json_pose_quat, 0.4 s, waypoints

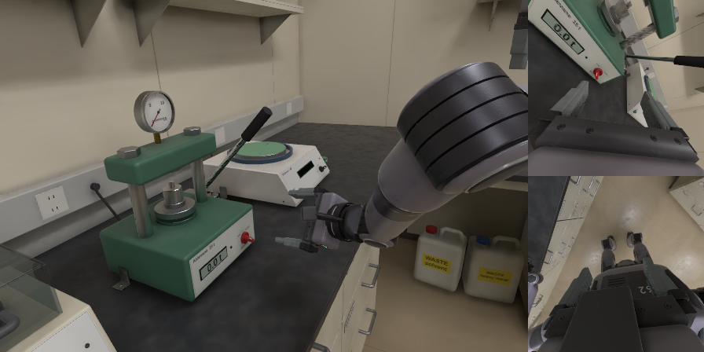R 277 32 1229, 0 0 -100, 0 -100 0, 94. L 341 553 948, 86 43 -28, 47 -48 74, 94. Camera -236 761 1274, 90 -25 -35, -28 -96 -6
{"right": {"position": [0.277, 0.032, 1.229], "rotation": [0.001, -1.000, 0.000, -0.001], "gripper": 0.094}, "left": {"position": [0.341, 0.553, 0.948], "rotation": [0.124, 0.628, 0.494, 0.589], "gripper": 0.094}}

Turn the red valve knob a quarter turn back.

{"done": true}
